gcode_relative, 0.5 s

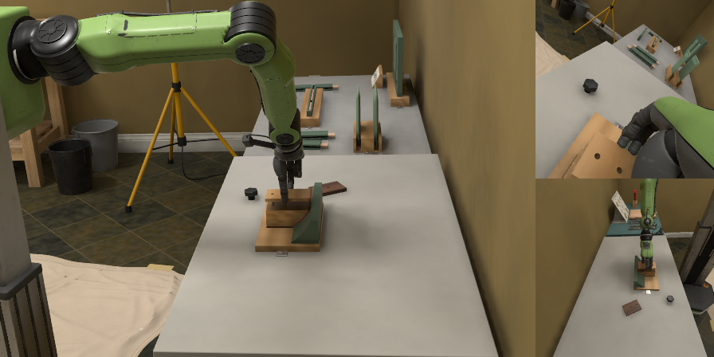R 419 -472 96, 0 0 -100, 98 19 0, 52, tips 14 11 124, 24 78 125, 6 78 125, -11 42 56. Base. Camera -1128 -934 771, 88 29 -37, 29 -96 -5

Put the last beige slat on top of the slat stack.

G91 G1 X-0.1 Y-0.4 Z-7.9 A0.0 B0.0 C0.0 S37.4
